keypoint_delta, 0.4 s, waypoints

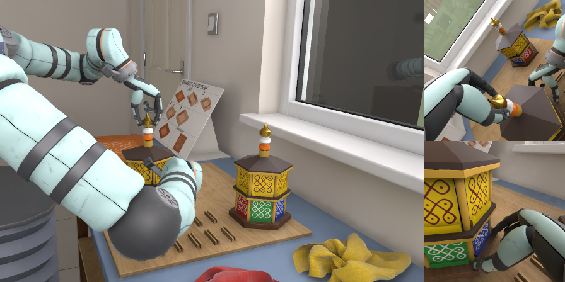R -99 382 869, -54 74 40, 58 -1 81, 34, tips 16 7 105, 14 70 105, 5 36 61. L -152 186 906, -1 100 0, -96 -2 -27, 13, tips 13 -21 105, 13 -57 105, 5 -37 57. Base. Camera 415, 1 25 97, 100 -3 0

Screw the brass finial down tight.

R499505501498500495504500502t497501500i499501500m500500500 L500500501516501519487500482t500490498i501511497m500500497 B500500500
